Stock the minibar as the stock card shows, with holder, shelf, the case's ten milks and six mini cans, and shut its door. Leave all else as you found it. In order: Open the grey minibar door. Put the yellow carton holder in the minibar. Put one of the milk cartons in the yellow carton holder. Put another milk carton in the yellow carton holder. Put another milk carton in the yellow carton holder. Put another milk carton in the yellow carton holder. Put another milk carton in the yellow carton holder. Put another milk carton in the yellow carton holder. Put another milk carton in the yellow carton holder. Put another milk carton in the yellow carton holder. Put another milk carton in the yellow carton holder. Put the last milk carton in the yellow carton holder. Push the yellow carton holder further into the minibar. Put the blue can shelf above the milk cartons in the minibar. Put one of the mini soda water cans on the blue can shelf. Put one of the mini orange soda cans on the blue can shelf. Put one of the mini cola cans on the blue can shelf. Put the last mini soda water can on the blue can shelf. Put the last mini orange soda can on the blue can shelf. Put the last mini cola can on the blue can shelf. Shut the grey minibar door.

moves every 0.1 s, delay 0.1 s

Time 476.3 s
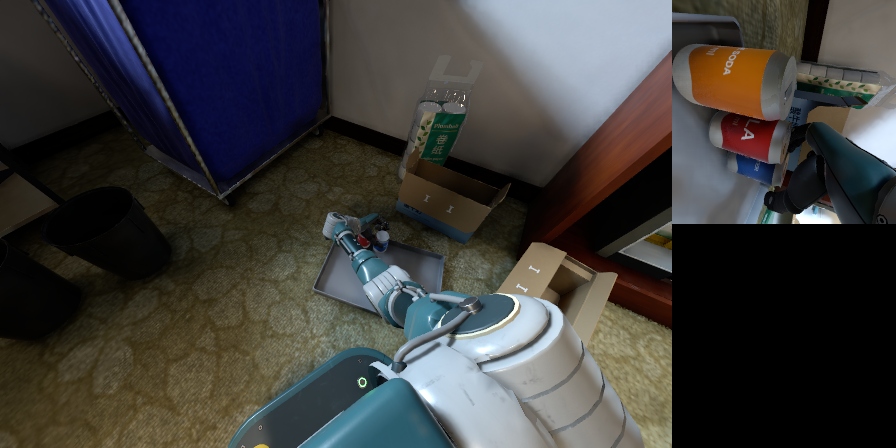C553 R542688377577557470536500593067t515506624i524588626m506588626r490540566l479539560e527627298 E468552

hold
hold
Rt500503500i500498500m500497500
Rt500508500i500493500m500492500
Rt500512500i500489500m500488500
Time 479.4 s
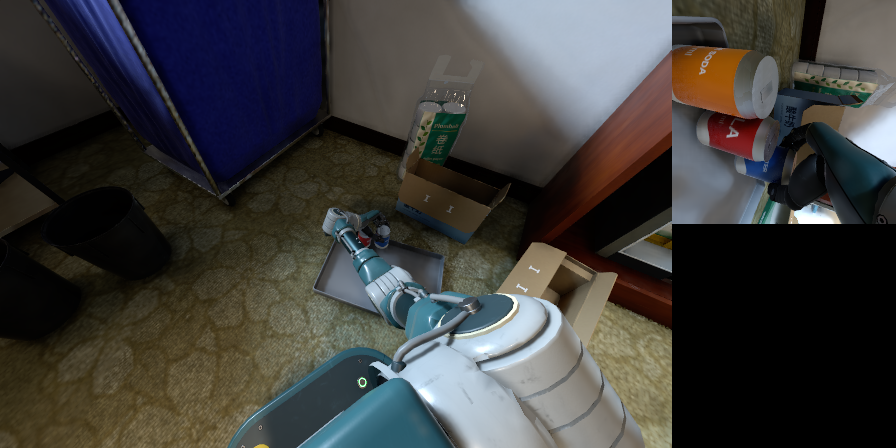C553 R542682377576557469537501593045t515517624i524579626m506577625r490543556l478542551e528628297 E468552

R499438497501499499500m500494499e520503494
R497435492500497499500t500514498
R494438483500493499500t500514498i499492499
R489442471500487498500t500513498m500495498e519510477
R485445460500484497500t500512498i499493499e506516463
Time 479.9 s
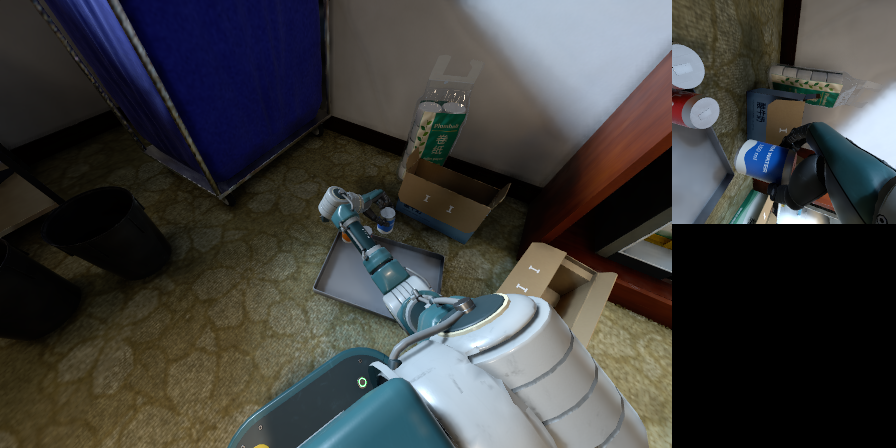C553 R540651373579557477529499596046t515517624i524579626m506577626r490543556l478542551e538630293 E468552

R484445454500483497500e502515462
R485451451500482497500t500513498e517508470
R484464450500479497500t500515497i499492499m500494499e529504473
R483478446500476496500t501517497i499491499m500493499e534502466
R481488441501473496500e539499458
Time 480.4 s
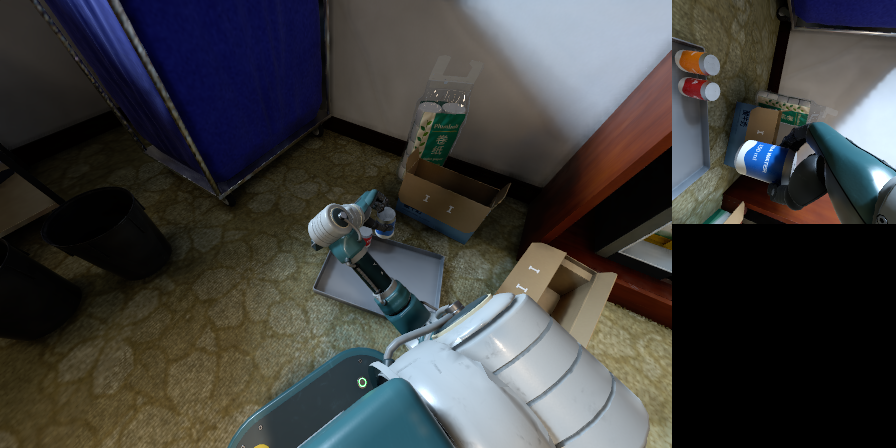C553 R532627349584554508492497600046t515517624i523579625m506577625r490543556l478542551e547636275 E468552

R485495452500478497500
R493498476500490498500
R498500494500498499500t500516497
hold
Rt500515497m500494498
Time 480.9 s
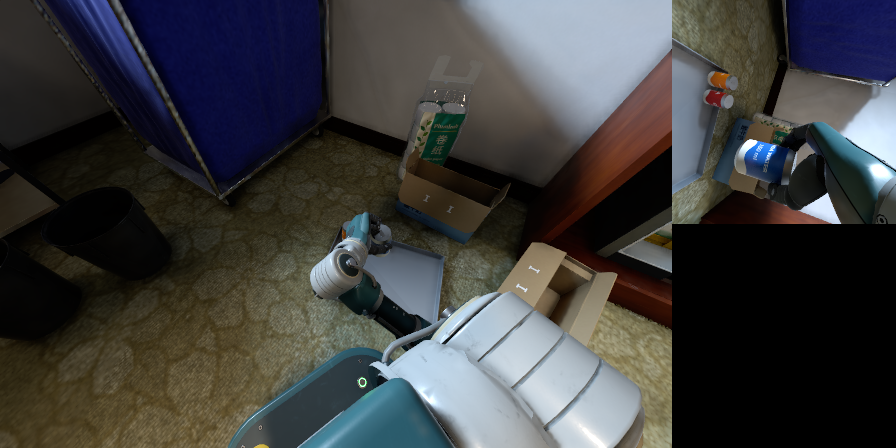C552 R526624334581550529467497595045t515517624i523579625m506577625r490543556l478542551e559635262 E468552

hold
hold
R499500500
Rt501517497i499490499m500493499
Rt501518497
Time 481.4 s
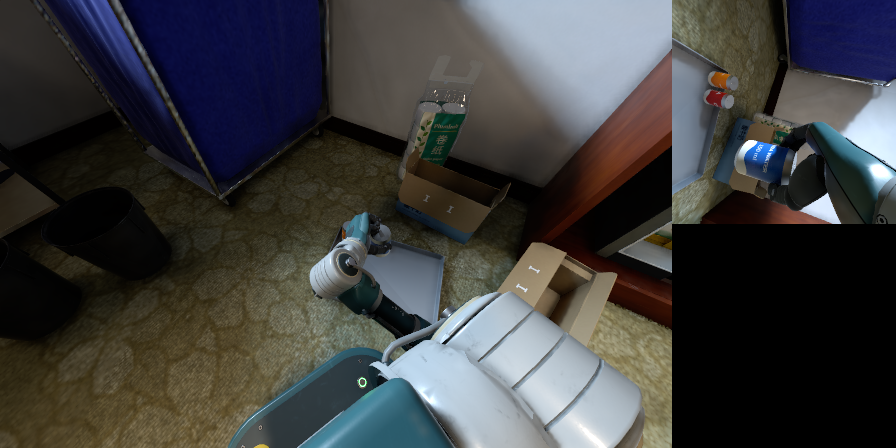C552 R526625335581550529468498595045t515517624i523579625m506577625r490543556l478542551e559635262 E468552

hold
hold
Rt501516497e504498504
Re509495510
hold
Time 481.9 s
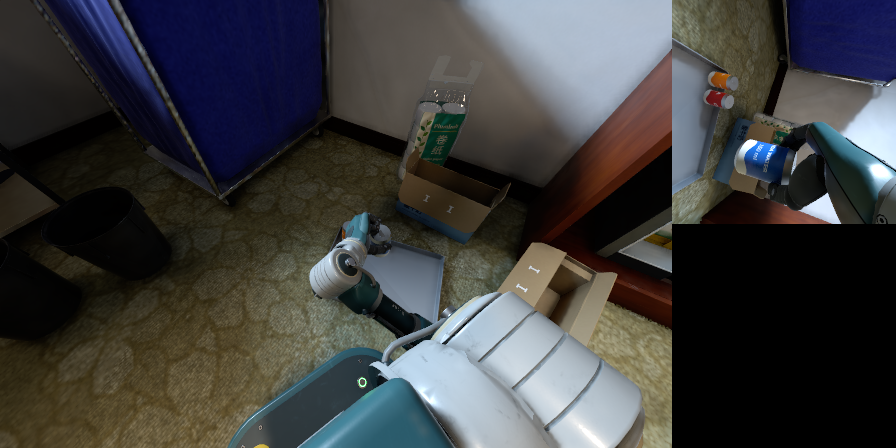C552 R526625335581550529468498595045t515518624i523579625m506577625r490543556l478542551e559635262 E468552

Rt500515498i499491499m500494499e504498505
Rt500514498
R500499499
Ri499492499
Rt500514498
hold
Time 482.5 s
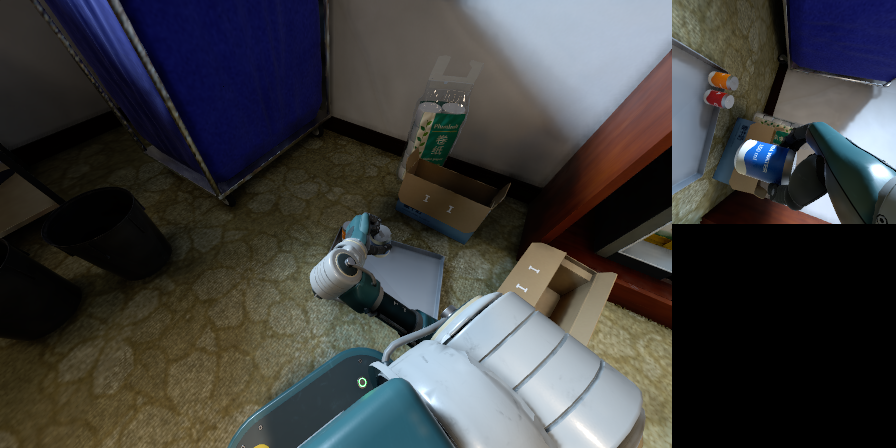C552 R526625335581550529468498595046t515517624i523579625m506577625r490543556l478542551e561633265 E468552

B499496496
Rt500513498 B496488487
B493479475
B490469464
B488461455
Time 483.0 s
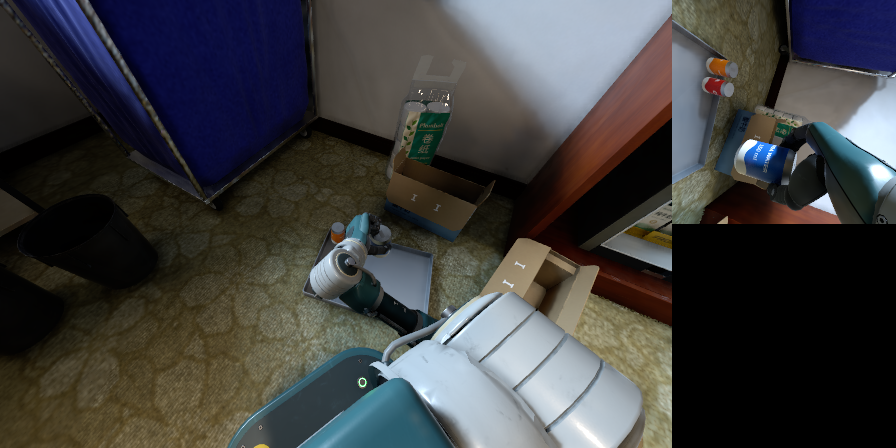C552 R527625335581550529468498595046t515517624i523579625m506577625r490543556l478542551e559633265 E468552

B485454446
B482449439
B480444433
B478440430
B477438427
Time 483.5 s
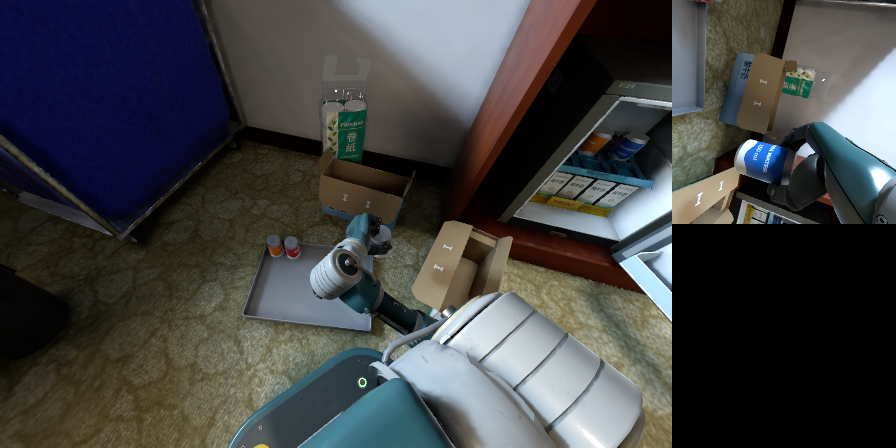C553 R527625334581550529468498595046t515517624i523579625m506577625r490543556l478542551e557633265 E468552

B477438426
B478439426
B479441429
B480444434
B482449440
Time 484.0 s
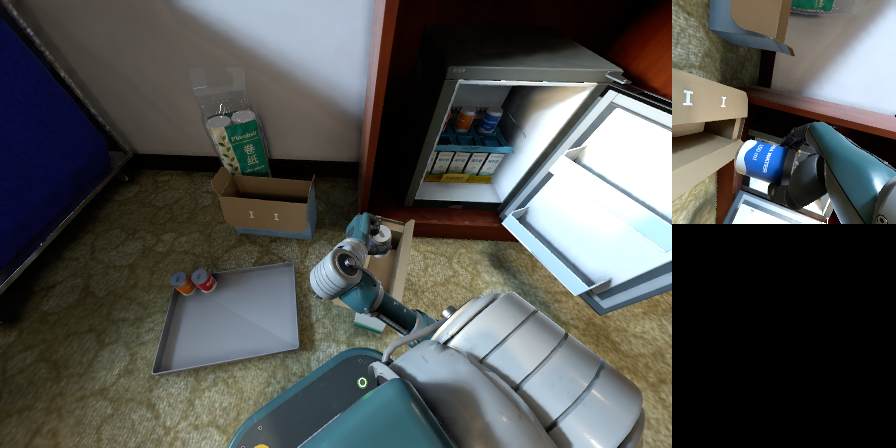C553 R526625334581551529468498595046t515517624i523579625m506577625r490543556l478542551e557633265 E468552

B485456447
B488463456
B491471465
B493479476
B496488487
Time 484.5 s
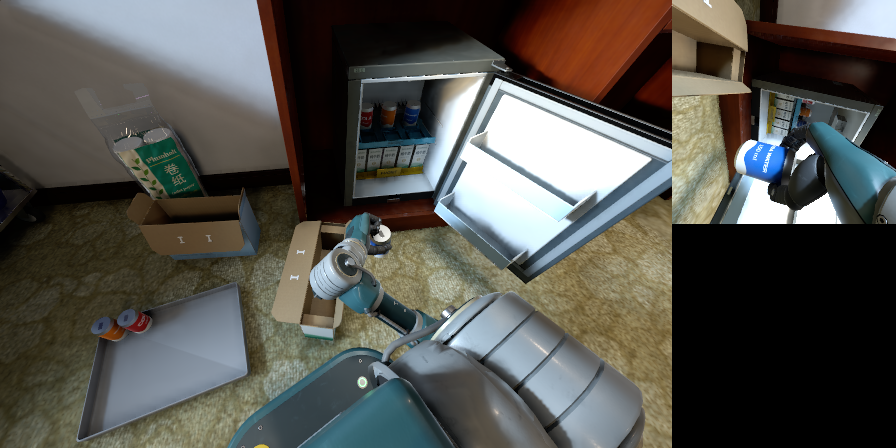C553 R526625334581551529468498595046t515517624i523579625m506577625r490543556l478542551e559633265 E468552

hold
hold
hold
hold
hold
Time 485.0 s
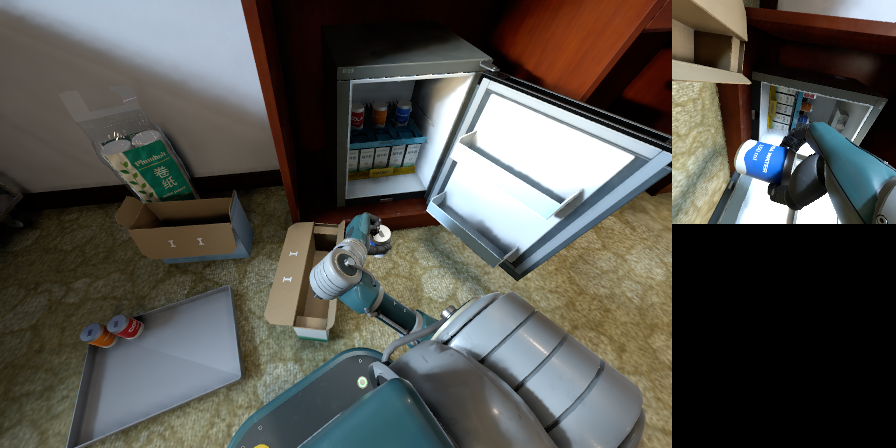C552 R526625335581550529468498595046t515517624i523579625m506577625r490543556l478542551e561633265 E468552

R506489519500491499500e508497498
R512479538501481498500e524488506
R515475545501478497500
R515474546501477497500
R515473546501477497500
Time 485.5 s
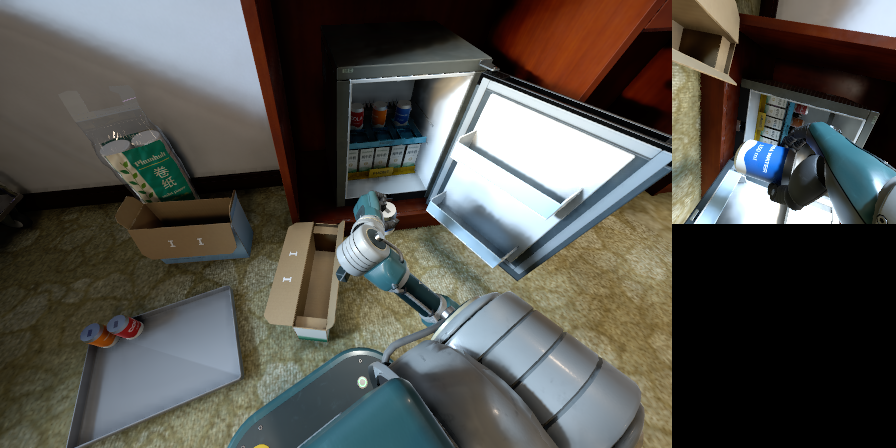C553 R531617351573548549445499584046t515517624i523579625m506577625r490543556l478542551e570629268 E468552

R515474546501477497500
R516474546501477498500
R515475543501479498500
R509482527502486499500
hold
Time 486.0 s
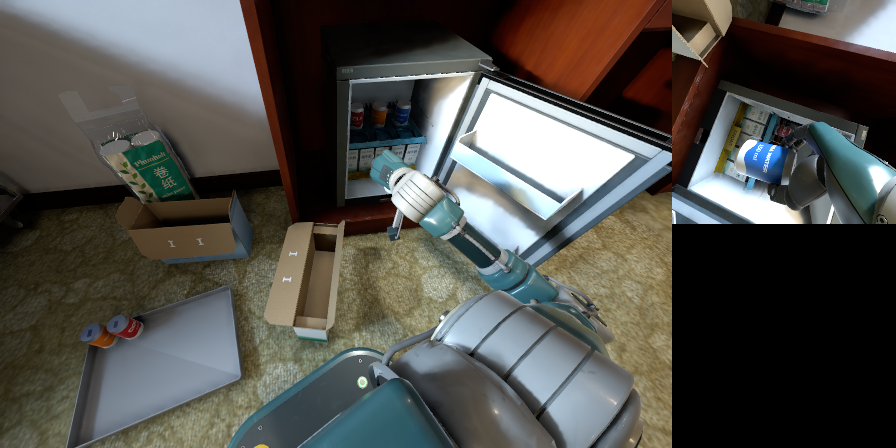C553 R539604376551544574417502556046t515517624i523579625m506577625r490543556l478542551e592608277 E468552

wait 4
R499498499
hold
R499498499
hold
hold
R510499522500502500500
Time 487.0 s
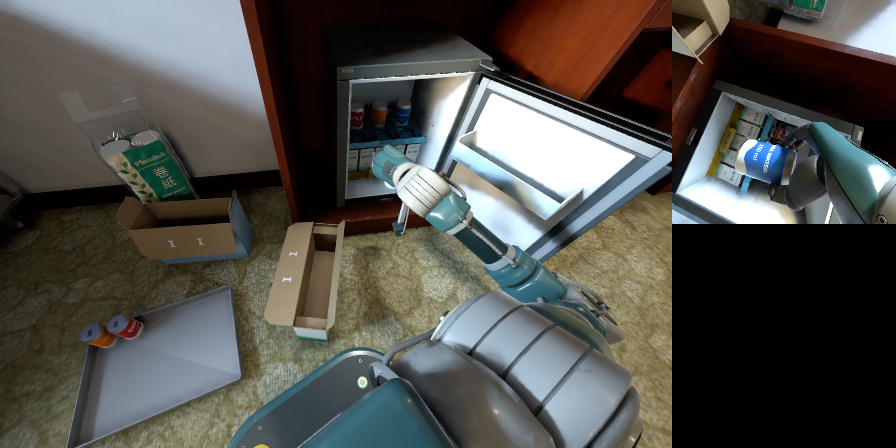C553 R539603376549544575416501554046t515517624i523579625m506577625r490543556l478542551e594606277 E468552

R521500545500504501500
R527501554501504501500
R527501553501504501500
R526500553502504502500
R526499553502504502500
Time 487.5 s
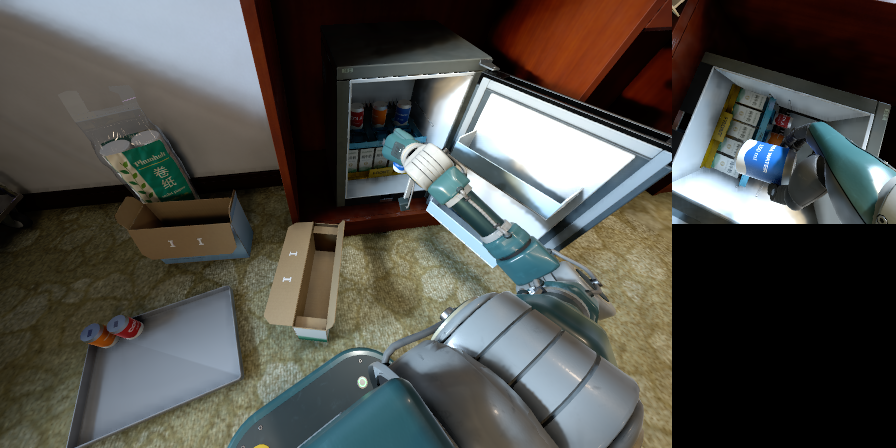C553 R549604397553544572420500559046t515517624i523579625m506577625r490543556l478542551e593601287 E468552

R525500552501504501500
R523499552501504501500
R517499551
R511499551
R505500550501500500500
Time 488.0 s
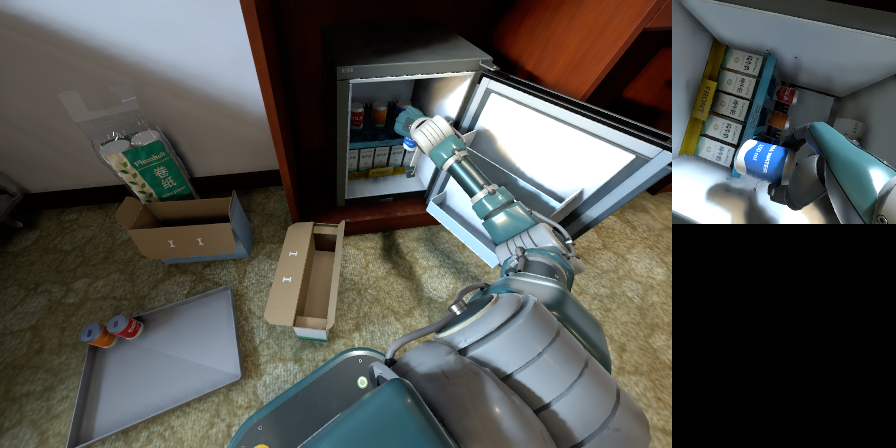C553 R562605425557545569424497565046t515517624i523579625m506577625r490543556l478542551e586595303 E468552

R501500549
R501502544
R503503536
R502502520
R500499506
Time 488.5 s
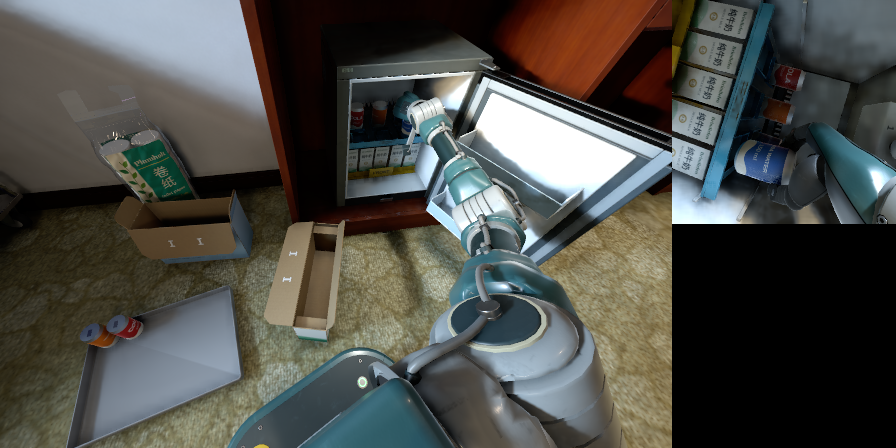C553 R565607450557545569424497565046t515517624i523579625m506577625r490543556l478542551e568589321 E468552

R499498500501500500500
R499498499
hold
R500499499
R501501500501500500500
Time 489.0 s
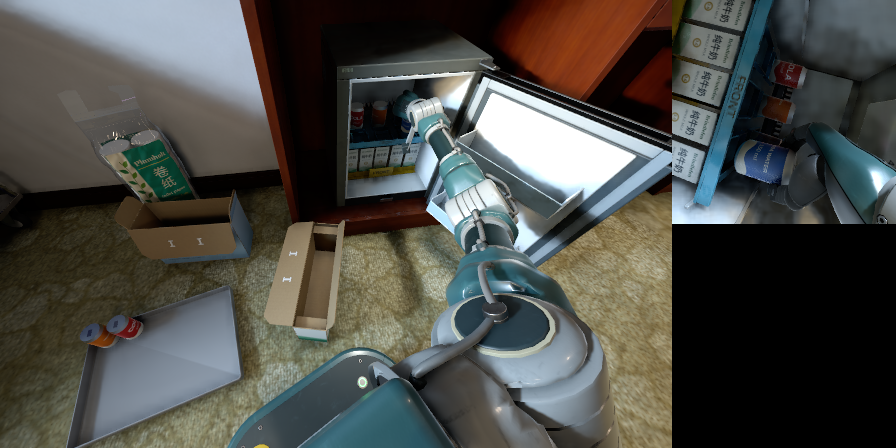C553 R565607452557544569424496565046t515517624i523579625m506577625r490543556l478542551e566588322 E468552

R501503501
R501504502501500499500
R501504502
R500505501501499500500
R499505499
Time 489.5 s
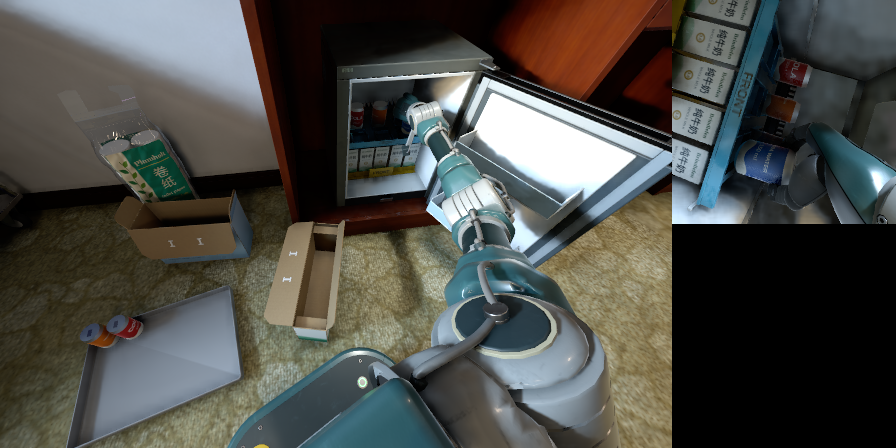C553 R566609453557543570424496565046t515517624i523579625m506577625r490543556l478542551e564588323 E468552

R497503496
R496501494499500501500
R499501497496501503500
R503501502493501505500
R505501506491500507500
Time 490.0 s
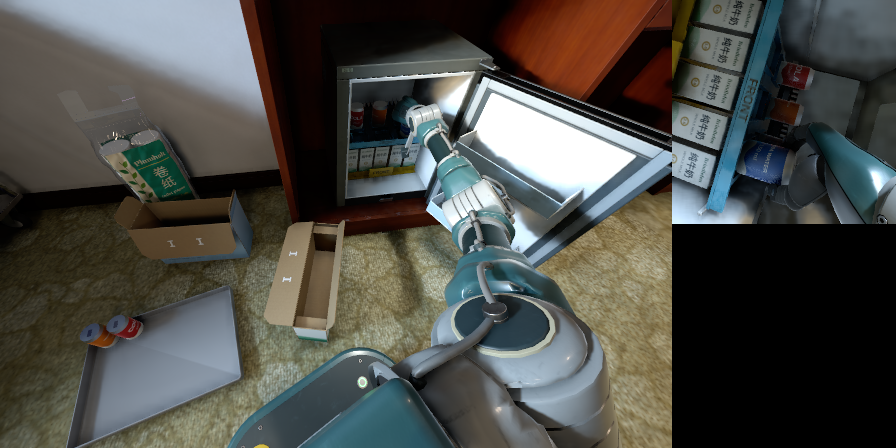C553 R565612452556548568424496565046t515517624i523579625m506577625r490543556l478542551e565589323 E468552

R505500506492500507500
R503499503495500504500
hold
hold
hold
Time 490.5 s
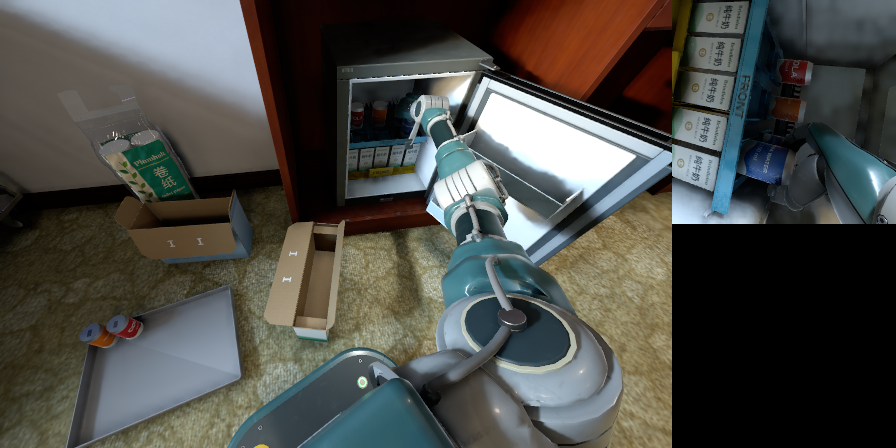C553 R567613455552558563424497565046t515517624i523579625m506577625r490543556l478542551e559582328 E468552

hold
hold
R499498498
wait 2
R500498497t501510499i499495500m501496499
R501498497t500503500i500498500m500499500
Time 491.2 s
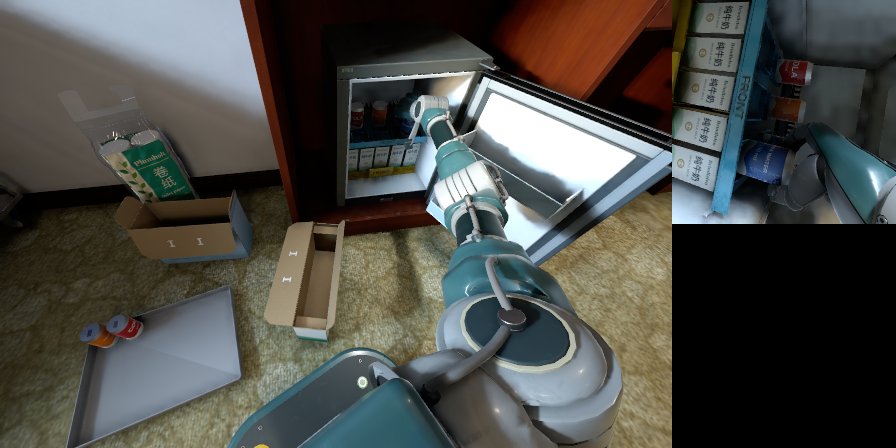C553 R567613454552558563424497565046t515517624i523579625m506577625r490543556l478542551e560582328 E468552

Rt500499500i500501500m500501500
Rt500499500i500501500
Rt500498500i500502500m500502500
R498498497t500498500i500502500m500502500
R492495488t500494500i500505500m500506500r500499501l500499501
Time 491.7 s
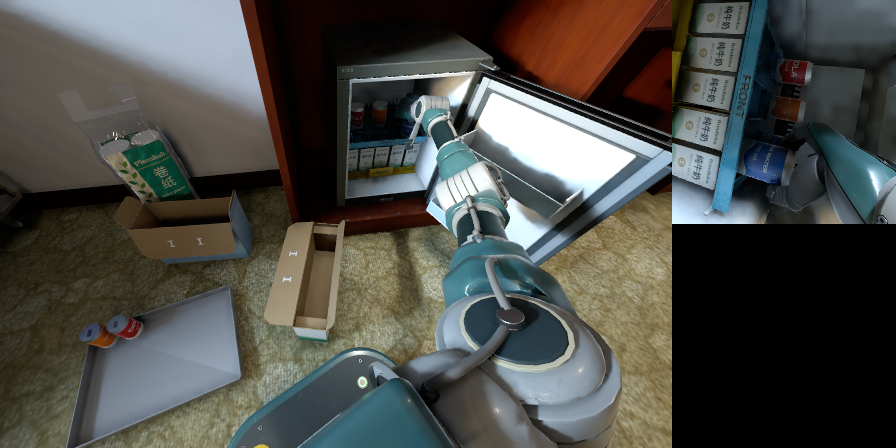C553 R567613454552558563424497565050t515515625i524581626m506579626r490543556l478542551e560582327 E468552

R485493478t500493500i500507500m500508500r500499502l500500503
R483491468i500504500m500508499r500499505l500499504
R485491460m500504500r500499504l501497504
R489492449m500500499r500499507l501498505
R492492441m500498500l500500503
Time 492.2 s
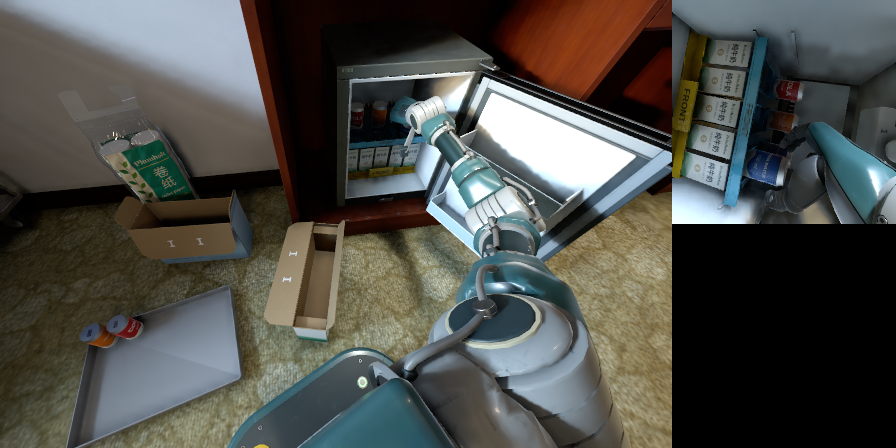C553 R560609439552558563425496566065t515508625i524587626m506588625r490541560l478540555e574588317 E468552

R492492440r500499505l500500503e543489465
R489493443499499500500r500500502e534489468
R484495444500498498500e523504468
R482495443502496496500e516516467
R481496442504495495500e512520466
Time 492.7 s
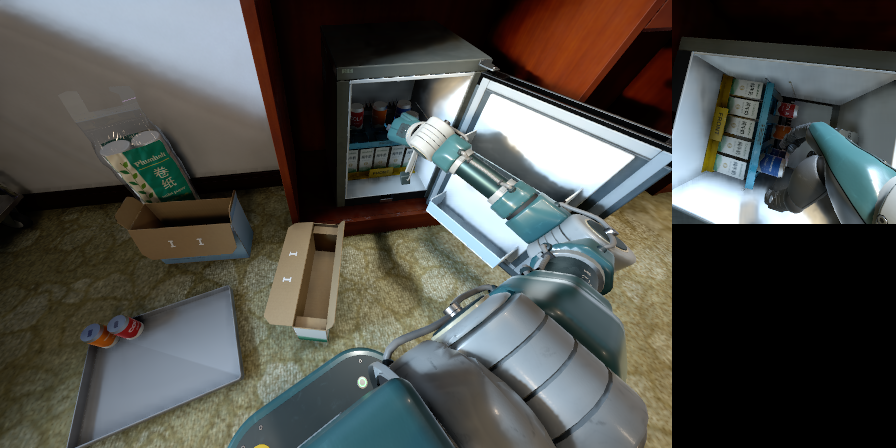C553 R552605408551556566422497563064t515507625i524587626m506586625r490540566l478539559e595586298 E468552

R479496442504495494500e508519467
R477497442504495494500
R477497442504495494500
R485498459503497495500
R494498483
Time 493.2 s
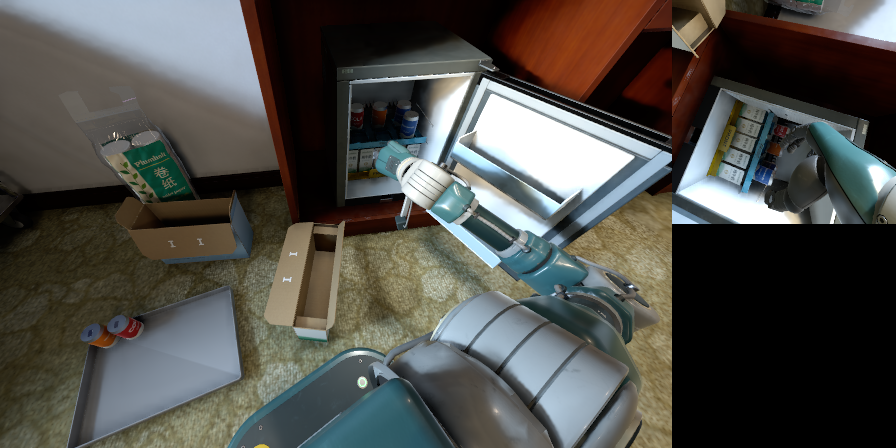C553 R540603378549545575416500554064t515507625i524587626m506586625r490540566l478539559e599596281 E468552

hold
hold
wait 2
R500500500
R500501501
hold
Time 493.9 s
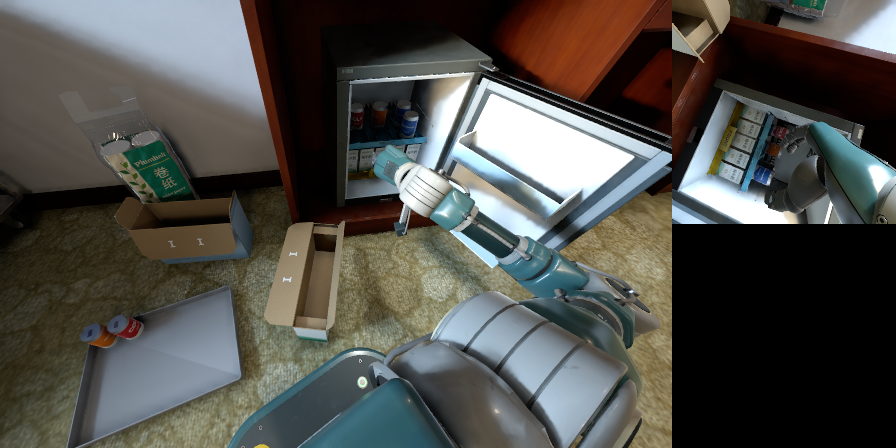C553 R540603376550544575416501555064t515507625i524587626m506586625r490540566l478539559e599597279 E468552

hold
hold
B501503502
B502509507
B504516513
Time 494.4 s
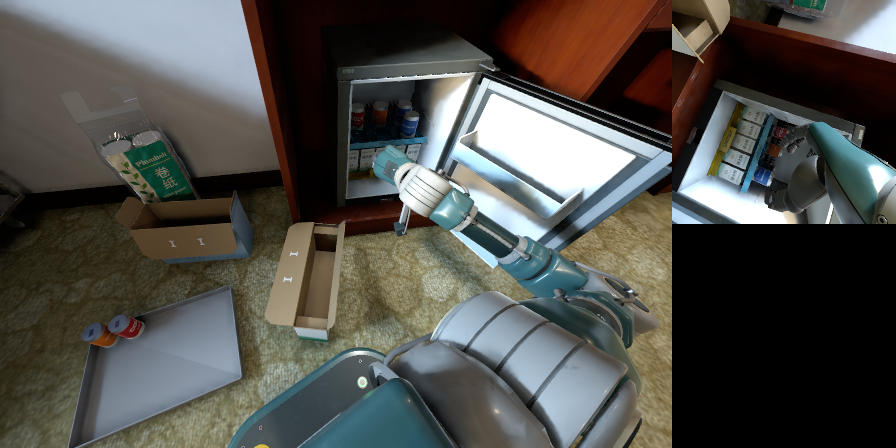C553 R540604377550544575416501555064t515507625i524587626m506586625r490540566l478539559e599597279 E468552

B505524520
B507532526
B508539531
B509545536
B510550540
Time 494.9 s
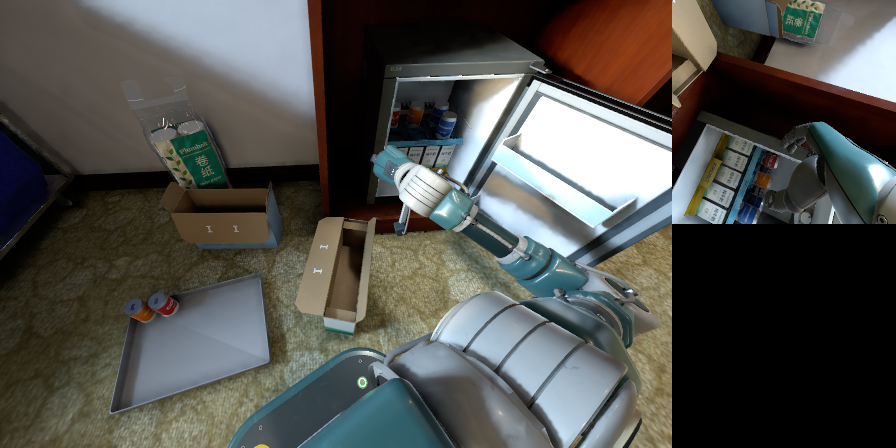C553 R540603376550544575416501555064t515507625i524587626m506586625r490540566l478539559e602597278 E468552

B510555545
B511559548
B512563551
B512566553
B512569556
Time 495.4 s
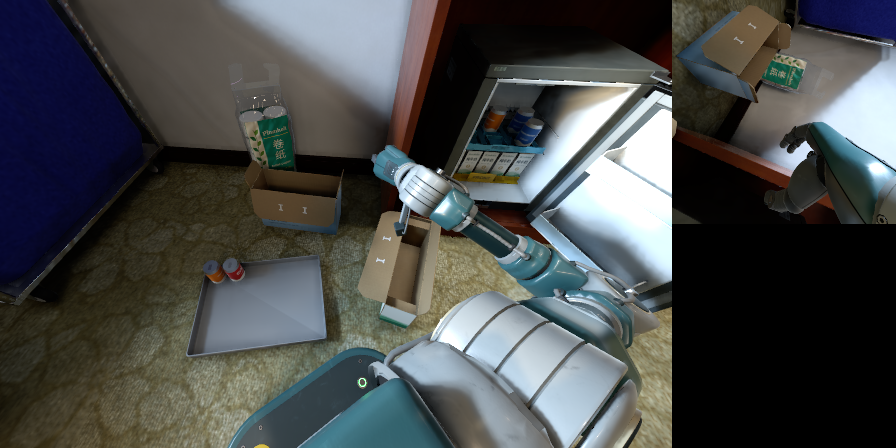C553 R540603376550544575416501555064t515507625i524587626m506586625r490540566l478539559e604597278 E468552

R500499499 B513570557
B513570557
B513569556
B512568555
B512566553
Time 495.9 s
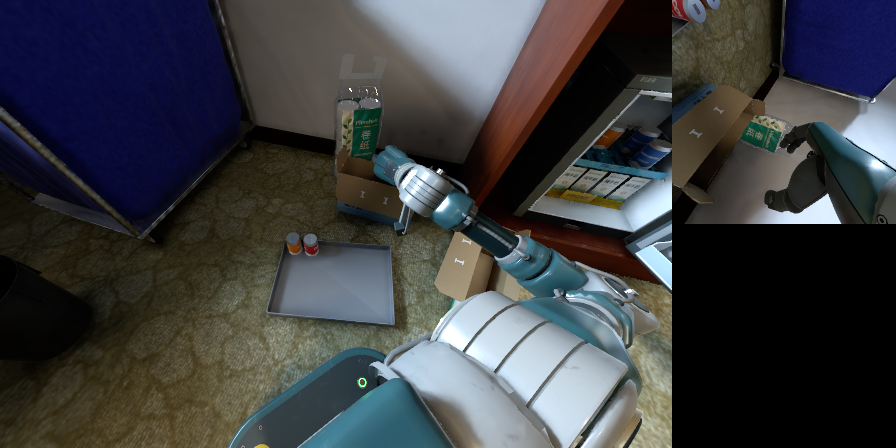C553 R540603376550544575416501555064t515507625i524587626m506586625r490540566l478539559e604598278 E468552

B511562550
B511558547
B510554544
B510549540
B509543535
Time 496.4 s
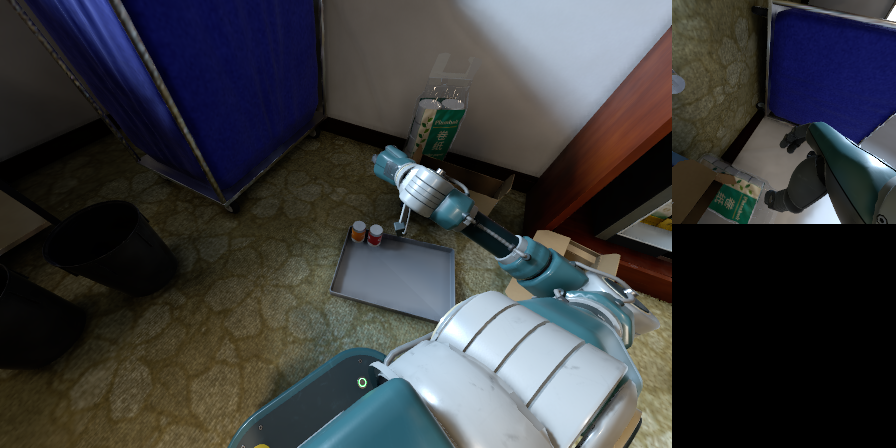C553 R540603376550544575416501555064t515507625i524587626m506586625r490540566l478539559e603598278 E468552

B508536529
B506529523
B505522518
B503514512
B502507506
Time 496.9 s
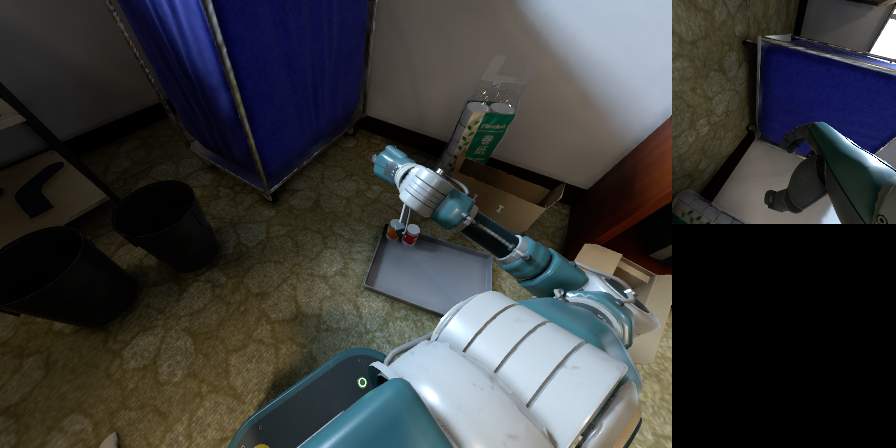C552 R540603377550544575416501555064t515507625i524587626m506586625r490540566l478539559e600598279 E468552

hold
hold
hold
hold
R507522506499509501500m500501500
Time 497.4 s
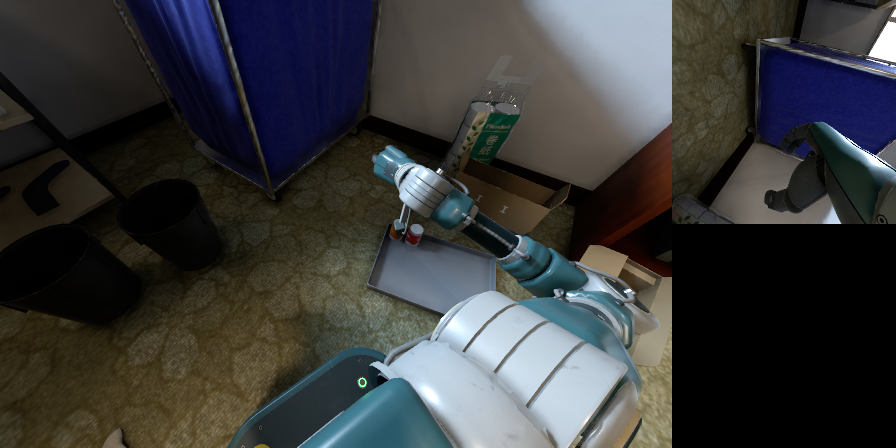C553 R540604377550544575416501555064t515507625i524587626m506586625r490540566l478539559e599598279 E468552

R514545513498519503500t500499500
R517554515498522504500
R516553515499522504500i500501500m500501500
R517553515499522503500
R517553515498522503500t500499500
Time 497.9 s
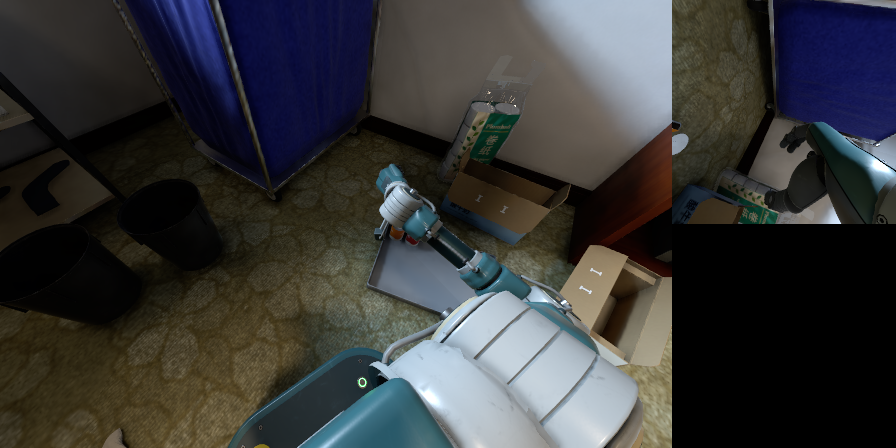C553 R549628383569550553440499580065t515507625i524587626m506587625r490540566l478539559e587612279 E468552

R517554515498522504500
R517554516498522504500t500499500i500501500m500501500
R519553516498522504500
R518549514499520503500
R511531508499512502500
